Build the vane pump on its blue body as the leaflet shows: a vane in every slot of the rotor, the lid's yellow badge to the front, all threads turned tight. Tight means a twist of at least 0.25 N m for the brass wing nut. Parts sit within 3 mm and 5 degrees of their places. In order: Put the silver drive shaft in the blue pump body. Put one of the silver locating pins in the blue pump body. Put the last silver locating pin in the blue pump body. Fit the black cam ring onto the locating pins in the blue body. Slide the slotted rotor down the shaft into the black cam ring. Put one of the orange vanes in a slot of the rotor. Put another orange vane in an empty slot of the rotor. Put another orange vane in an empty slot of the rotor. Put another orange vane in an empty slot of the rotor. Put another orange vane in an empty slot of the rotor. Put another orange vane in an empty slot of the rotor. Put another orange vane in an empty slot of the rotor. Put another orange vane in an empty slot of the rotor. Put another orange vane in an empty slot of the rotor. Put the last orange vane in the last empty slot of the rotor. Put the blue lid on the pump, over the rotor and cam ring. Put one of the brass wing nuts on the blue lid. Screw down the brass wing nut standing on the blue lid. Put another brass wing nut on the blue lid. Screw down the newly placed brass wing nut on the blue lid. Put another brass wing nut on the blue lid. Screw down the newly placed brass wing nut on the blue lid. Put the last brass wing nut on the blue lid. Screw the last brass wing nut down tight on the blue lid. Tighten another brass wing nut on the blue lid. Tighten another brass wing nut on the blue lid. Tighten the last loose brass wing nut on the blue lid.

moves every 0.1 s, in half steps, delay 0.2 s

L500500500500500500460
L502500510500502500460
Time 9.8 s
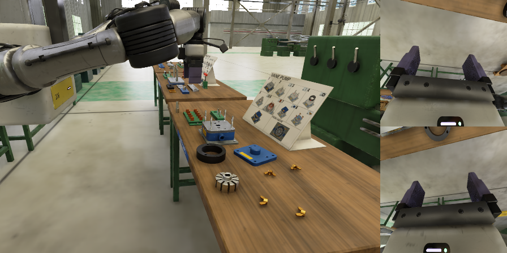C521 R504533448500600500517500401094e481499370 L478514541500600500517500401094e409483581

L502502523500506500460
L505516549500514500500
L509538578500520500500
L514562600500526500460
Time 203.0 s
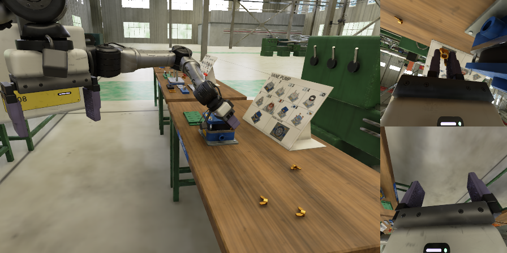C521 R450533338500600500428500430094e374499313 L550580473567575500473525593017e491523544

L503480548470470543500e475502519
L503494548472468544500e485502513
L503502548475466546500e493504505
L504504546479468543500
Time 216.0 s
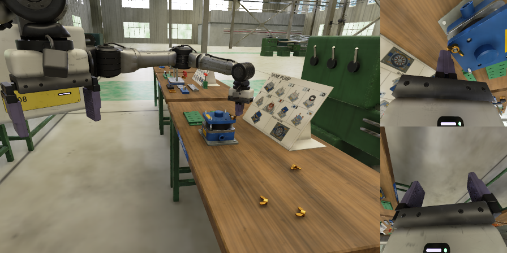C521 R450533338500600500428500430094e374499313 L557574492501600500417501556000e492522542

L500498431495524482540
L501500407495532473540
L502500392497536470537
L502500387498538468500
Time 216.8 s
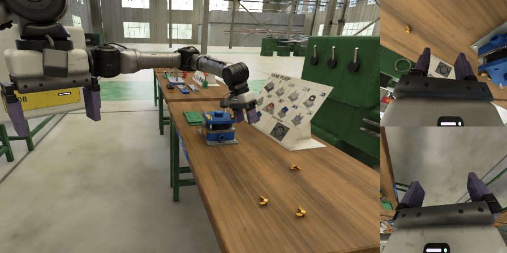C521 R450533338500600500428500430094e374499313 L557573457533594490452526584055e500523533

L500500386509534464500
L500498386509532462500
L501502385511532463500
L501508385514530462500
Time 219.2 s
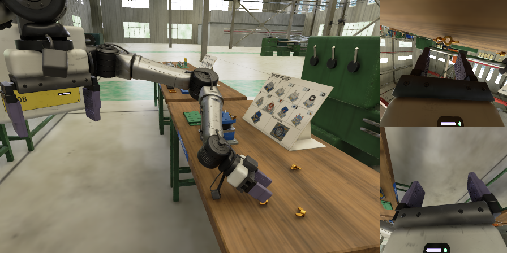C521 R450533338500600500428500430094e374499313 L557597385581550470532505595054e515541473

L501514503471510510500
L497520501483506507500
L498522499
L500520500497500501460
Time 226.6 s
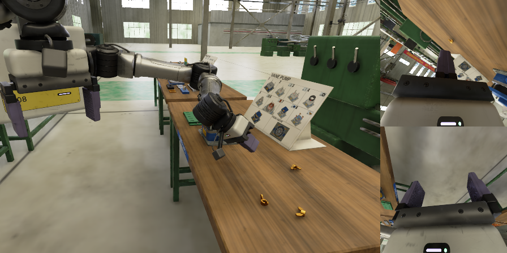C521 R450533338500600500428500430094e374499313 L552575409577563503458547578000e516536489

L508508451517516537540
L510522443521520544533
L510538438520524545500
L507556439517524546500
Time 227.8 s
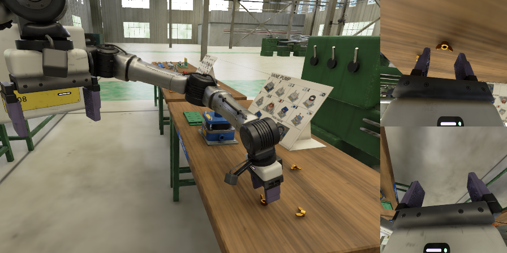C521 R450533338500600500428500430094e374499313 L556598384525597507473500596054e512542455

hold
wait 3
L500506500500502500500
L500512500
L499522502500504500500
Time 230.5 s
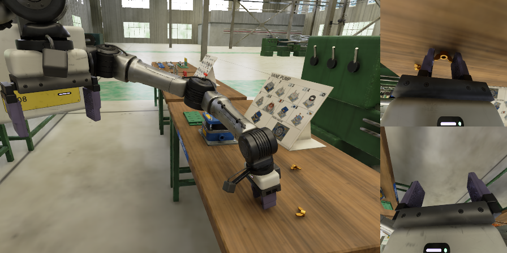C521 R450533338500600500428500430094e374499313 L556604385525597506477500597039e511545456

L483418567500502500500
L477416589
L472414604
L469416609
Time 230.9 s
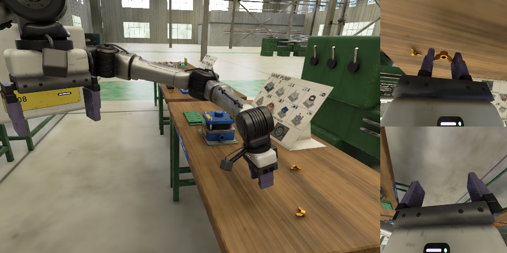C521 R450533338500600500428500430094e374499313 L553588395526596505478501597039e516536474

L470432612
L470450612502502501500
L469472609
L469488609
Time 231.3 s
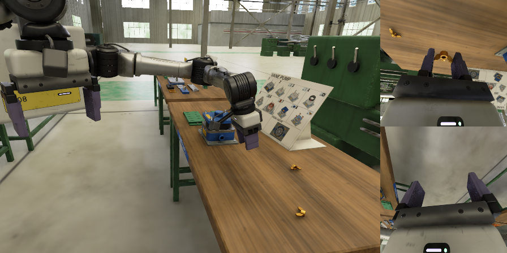C521 R450533338500600500428500430094e374499313 L547573416526596505478501597039e516531493

L468498611
L468500611499502502500
L468500611
L469500609
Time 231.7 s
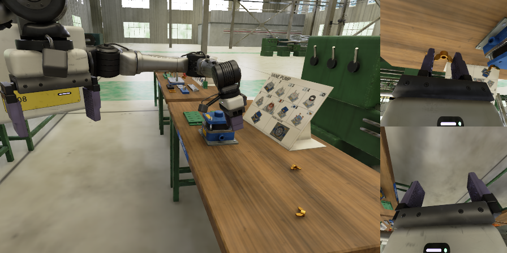C521 R450533338500600500428500430094e374499313 L541569439526596505479500598039e509527516

L469500609
L472500609502502501500
L471500606e421478584
L472500598
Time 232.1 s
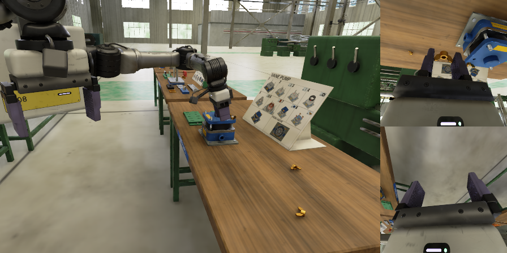C521 R450533338500600500428500430094e374499313 L533569466526597505480501598039e491520543

L477502574
L486508551500500500500
L495518524
L498526508
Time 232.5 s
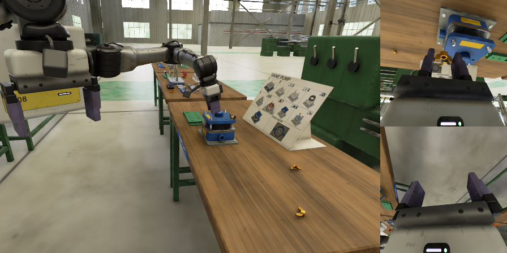C521 R450533338500600500428500430094e374499313 L527570485525597505480500598039e477517555

L499520502
hold
hold
hold
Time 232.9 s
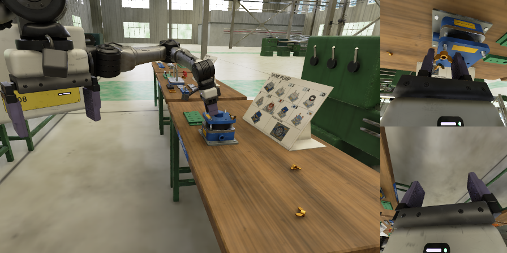C521 R450533338500600500428500430094e374499313 L527574487526597505481500598039e476516556

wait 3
L500502500
L500504500501500498500
L500506500
L500506500
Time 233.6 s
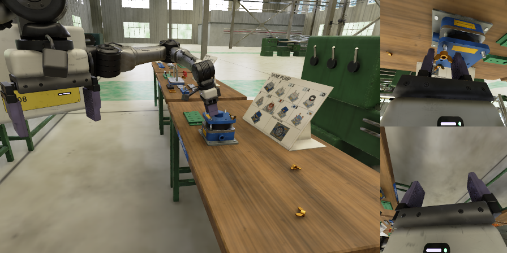C521 R450533338500600500428500430094e374499313 L527574487526597505480500598039e476516556

L502506501
L502508501
L500510500
L498512499
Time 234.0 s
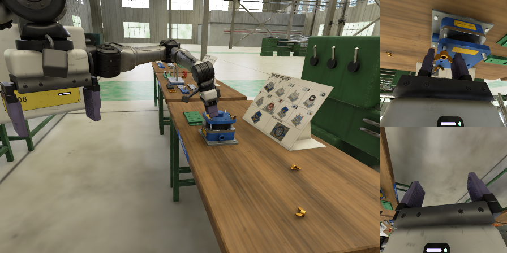C521 R450533338500600500428500430094e374499313 L527576487526596505480500598039e477516556

L500512500
L500506500
L500500500
L501500498
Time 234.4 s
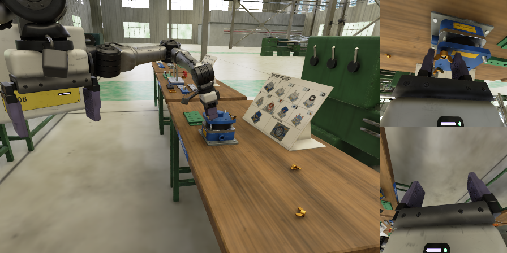C521 R450533338500600500428500430094e374499313 L527578488526596505480500598039e477516556

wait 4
L501500498500500500510
L503500499500500500508
hold
L501500498
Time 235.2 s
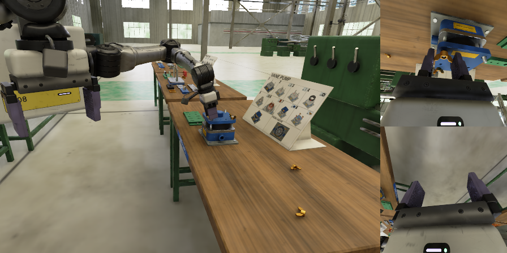C521 R450533338500600500428500430094e374499313 L527578488526596505480500598039e477516556

hold
hold
hold
hold
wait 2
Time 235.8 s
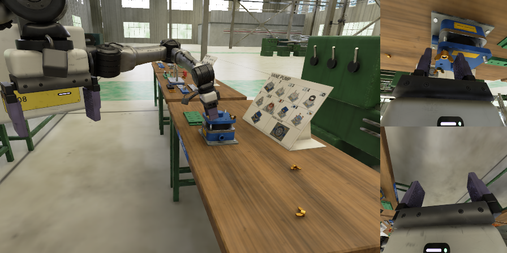C521 R450533338500600500428500430094e374499313 L527578487526596505480500598049e477516555

hold
L500484500
L500466500500502500460
L495452502499512506460
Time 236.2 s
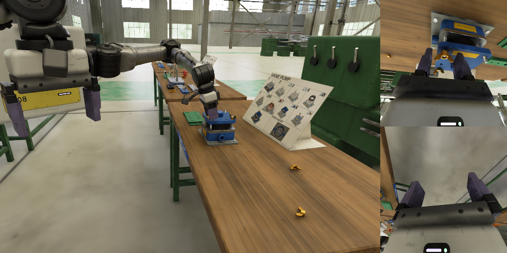C521 R450533338500600500428500430094e374499313 L527578487526596505480500598047e477516555

L485448504497524514462
L474470507498540526500
L467502508501552534500
L472532507501546530500
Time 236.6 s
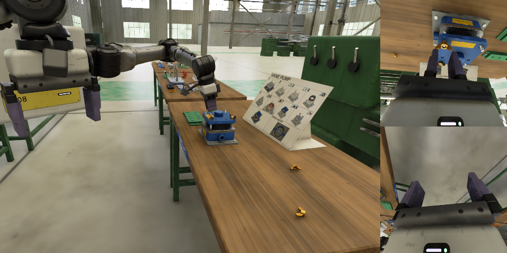C521 R450533338500600500428500430094e374499313 L526568488522598502489500599020e475515557

L479546506502532519500e506510496
L489542504502516510500e506508496
L497528501
L500514500
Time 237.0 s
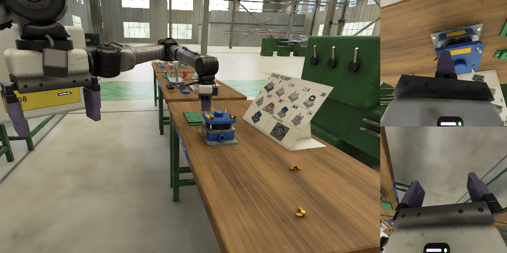C521 R450533338500600500428500430094e374499313 L519574489501600499523500597000e475515557

L500504500500500500500
hold
hold
L511500514
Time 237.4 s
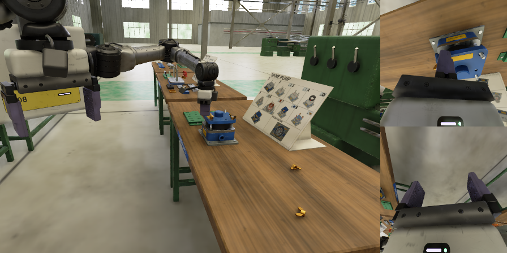C521 R450533338500600500428500430094e374499313 L519577489500600500524500597000e475515557

L522502524
L532502520
L542500509
L553498492
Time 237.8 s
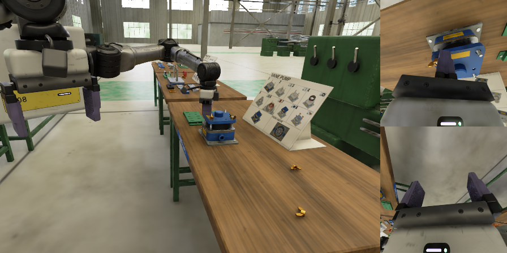C521 R450533338500600500428500430094e374499313 L523577493500600499524501597000e475515557

L558498482501500498500
L543500472
L520500468
L501500462
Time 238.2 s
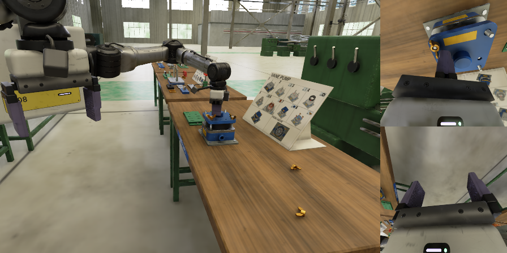C521 R451533338500600500428500430094e374499313 L533577490500600500524500597000e480517553

L487500458
L475500464
L464500482
L450502502
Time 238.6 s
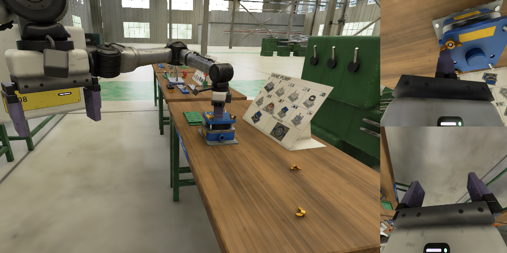C521 R450533338500600500428500430094e374499313 L533577483500600500524500597000e485518549

L439502515
L447502521e464492529
L466500528e465496525
L491500536
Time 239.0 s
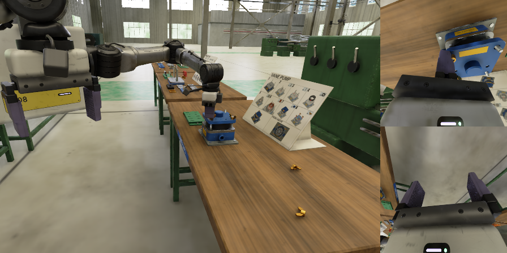C521 R450533338500600500428500430094e374499313 L521577484501600500524500597000e480516553

L506500543
L518500540
L530500530
L547500509
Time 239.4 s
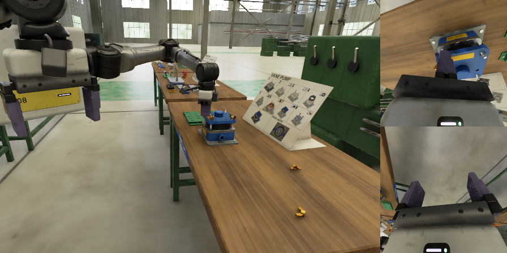C521 R450533338500600500428500430094e374500313 L520577490500600499524500597000e475515557

L559500493
L555498482
L541498475
L519500465
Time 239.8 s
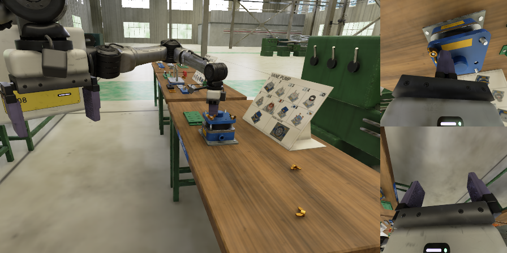C521 R450533338500600500428500430094e374500313 L530577492500600500524500597000e478516555

L502502459
L489500459
L479500465
L462500482
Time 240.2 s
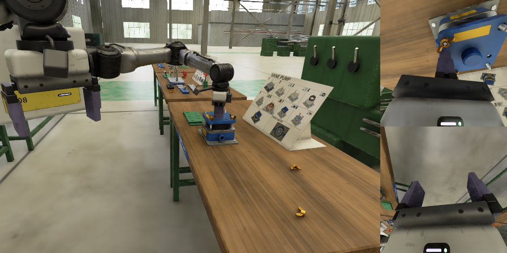C521 R450533339500600500428500430094e374500313 L534577485500600500524500597000e484518550

L449502500
L446502511
L448502519
L466500528e468496524
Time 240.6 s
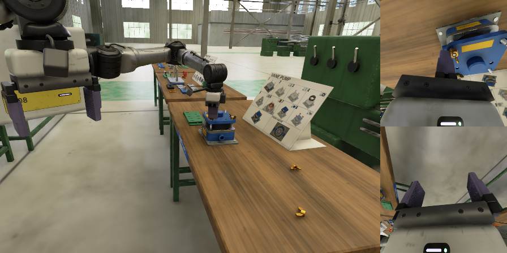C521 R451533338500600500428500430094e374500313 L526577482501600500524500597000e484518550

L485500535e470496521
L504500538e473490518
L515502543e480498513
L526502537e493502505
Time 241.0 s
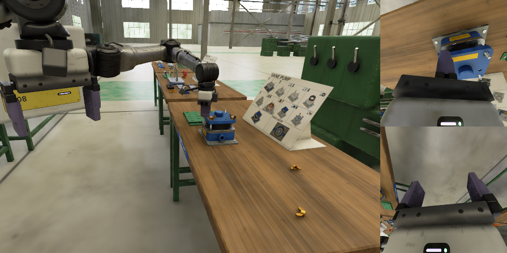C521 R450533338500600500428500431094e374500313 L520577488501600499524501597000e476515556

L540500519e513504491
L554500495
L561498481
L548498474
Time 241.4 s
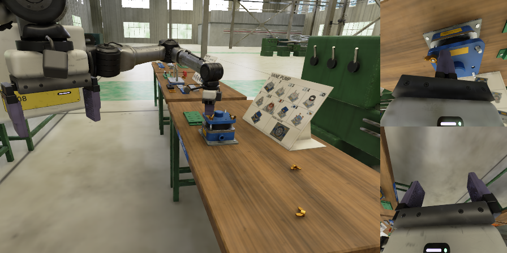C521 R450533338500600500428500430094e374499313 L527578493500600500524500597000e477516555

L525500472
L504502464
L490500457
L479500461
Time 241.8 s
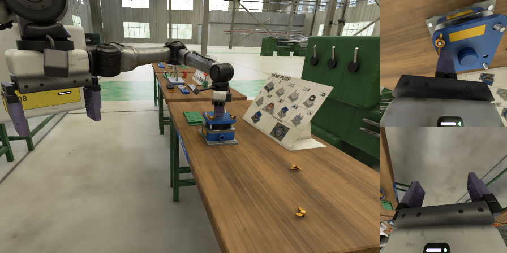C521 R450533339500600500428500430094e374499313 L534578488500600500524500597000e483518551

L468500475
L453500497
L441500511
L446502520
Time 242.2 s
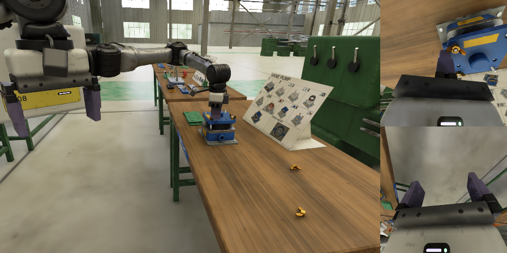C521 R450533338500600500428500431094e374499313 L528577482501600500524500597000e484518550

L465502527
L487500536
L501500543
L514500540
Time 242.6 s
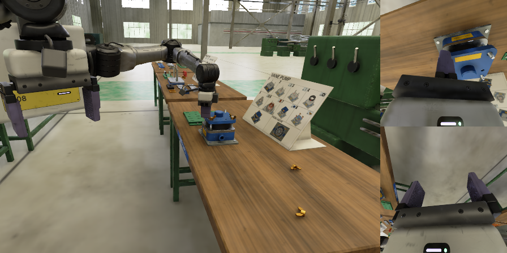C521 R450533338500600500428500431094e374499313 L520578486501600500524500597000e479516554

L525500536e494506504
L544500515
L558500495
L556500485
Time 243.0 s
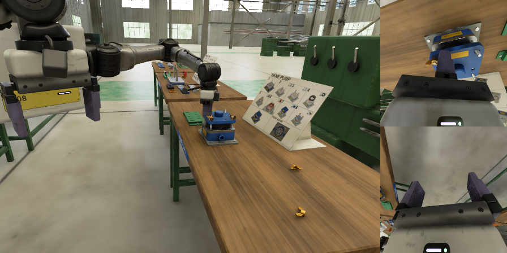C521 R450533339500600500428500430094e374499313 L524578493500600500524500597000e476516556

L544498477
L524500469
L508500461
L492500461
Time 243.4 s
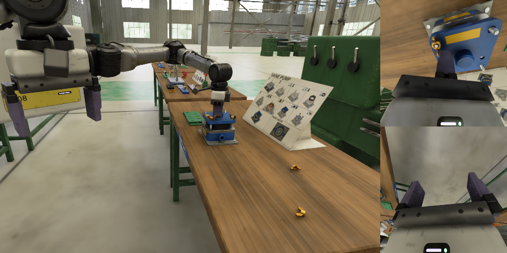C521 R450533339500600500428500430094e374499313 L534578490500600500524500597000e481517552

L481500462
L468500475
L455502492
L446502509
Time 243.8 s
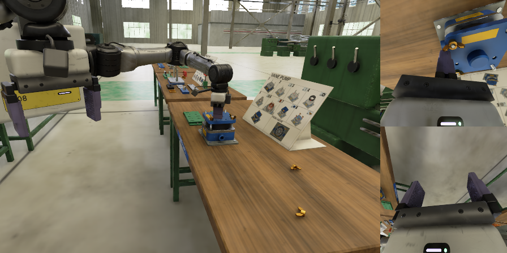C521 R450533338500600500428500430094e374499313 L531578482501600500524500597000e485518549

L444502519
L457502528
L477500529
L493498519
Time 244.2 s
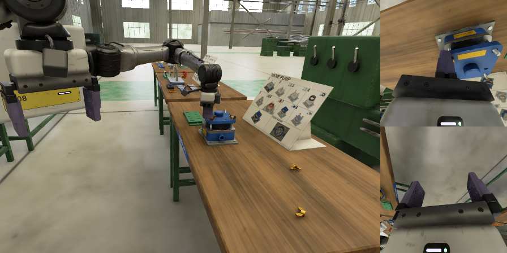C521 R450533338500600500428500430094e374499313 L520578485501600500524500597000e479516554

L498500508e493506505
hold
hold
hold
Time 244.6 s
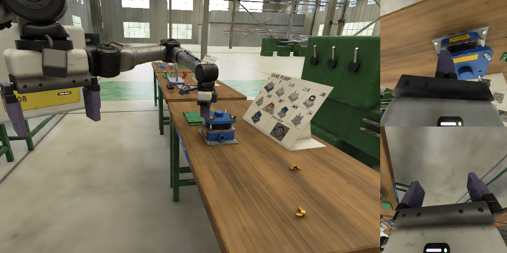C521 R450533338500600500428500431094e374499313 L519578487501600499524500597000e477515556

hold
L500484504502498501540
L502470501500500500540
L511474481497502496540
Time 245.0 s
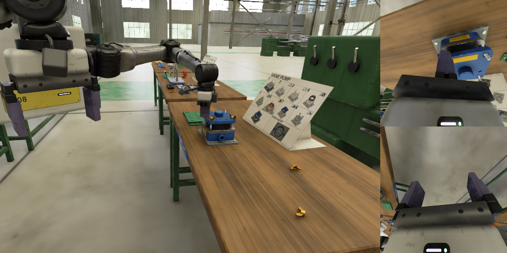C521 R450533338500600500428500430094e374499313 L519578487500600500524500597000e477516556

L523490458495504491540
L537500429490506484540
L548500410487508480540
L554500399486508478534
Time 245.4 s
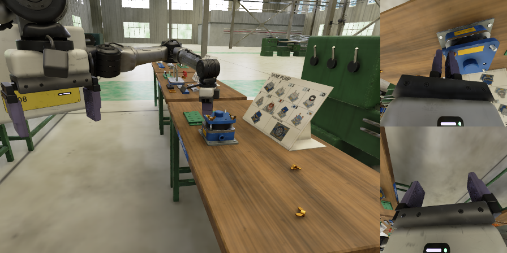C521 R450533338500600500428500430094e374499313 L522573481505600497526502597016e479516554

L557500392485510475500
L558498390485510475500
L557498392485508475500
L557498392486508473500
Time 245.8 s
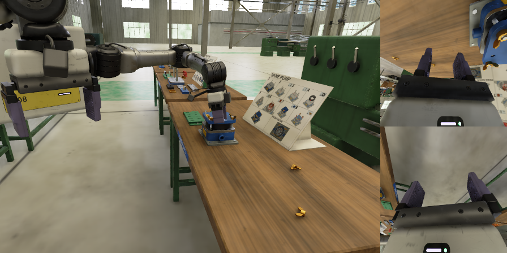C521 R450533338500600500428500430094e374499313 L534573459521597486533507594052e492521543

L557498392486510473500
L557496392486510473500e545514426
L557496392487508472500e540512422
L557494392487508472500e536522417
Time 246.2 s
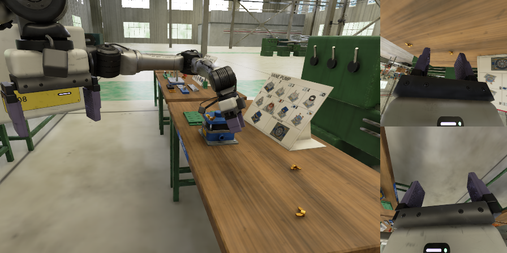C521 R450533338500600500428500430094e374499313 L547573436537589475541509591054e504526527

L555500391489508472500e531522417
L556500394487508472500e527524413
L556502394487508472500e521526415
L556522394489506472500
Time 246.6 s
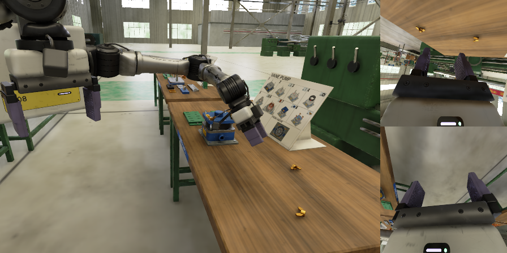C521 R450533338500600500428500430094e374499313 L559572412552578465548508587054e512530509

L557540392490506471500
L553558397490506471500
L548572406491506473500
L539578425493504479500
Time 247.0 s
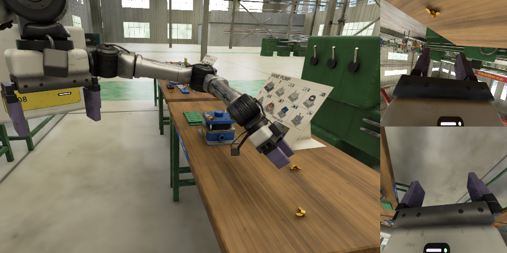C521 R450533338500600500428500430094e374499313 L571578389564562456554504584054e515537489

L527572449494502484500
L515554474
L505536494
L501518503501500498500
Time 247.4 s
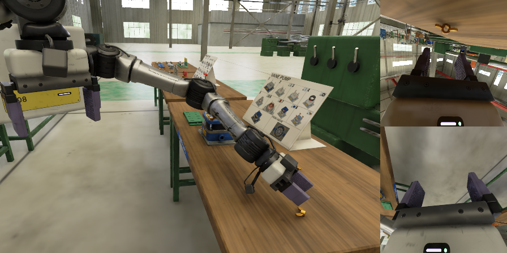C521 R450533338500600500428500430094e374499313 L579595374571551451556501583054e512551468

hold
hold
hold
hold
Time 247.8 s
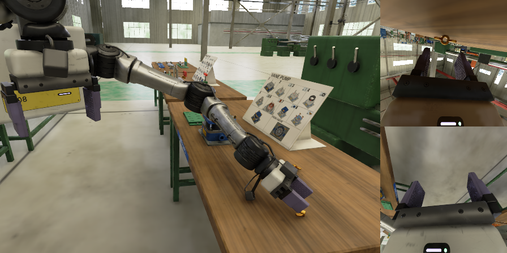C521 R450533338500600500428500430094e374499313 L579597374571550451556500583054e512552468

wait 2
L502506496498498499500
L500512496498494499500
L499520497
L500522500
